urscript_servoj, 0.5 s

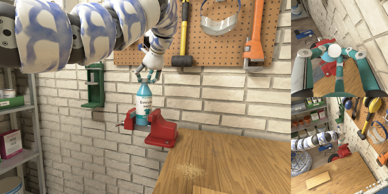R joints -14 22 -2 14 36 -34 40, 880 252 1130, 11 66 -74, 99 -16 0, 22, tips 0 -38 147, 11 4 145, -7 5 145. Torso joints 661. Camera 559 -383 1171, 43 89 -17, 90 -43 2
servoj([-0.2427, 0.3863, -0.0287, 0.2529, 0.6327, -0.5850, 0.7027])
rq_move(215)
set_thumb([0.000, -0.038, 0.147])
set_index([0.011, 0.004, 0.145])
set_middle([-0.007, 0.005, 0.145])
set_torso([0.661])

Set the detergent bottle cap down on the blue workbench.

servoj([-0.2415, 0.3900, -0.0300, 0.2542, 0.6343, -0.5892, 0.7136])
rq_move(241)
set_thumb([0.000, -0.022, 0.142])
set_index([0.003, -0.004, 0.140])
set_middle([-0.001, -0.007, 0.139])
